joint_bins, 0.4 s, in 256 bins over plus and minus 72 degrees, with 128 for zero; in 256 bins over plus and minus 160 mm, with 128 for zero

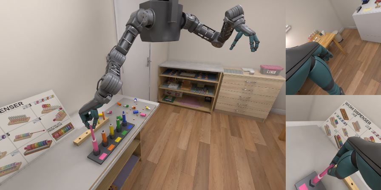R joints 5 41 14 68 -1 -89 99, 372 -736 192, 5 -6 -100, -51 -86 3, 0, tips 15 36 125, 16 55 126, 7 44 66, -10 42 58. L joints 50 39 -42 118 38 -98 49, 543 168 477, 0 0 -100, -100 0 0, 96, tips 15 12 123, 21 -106 124, 4 -106 125, -13 -107 122. Torso joints 727. Base. Camera 893 -798 570, -75 50 -43, 56 83 -1

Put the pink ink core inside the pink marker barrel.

134 124 123 112 124 140 132 0 128 128 128 128 128 128 128 128 128 128 128 128 128 128 128 128 128 128 128 255 128 128 128 128 128 128 128 128 128 128 128 128 128 128 128 128
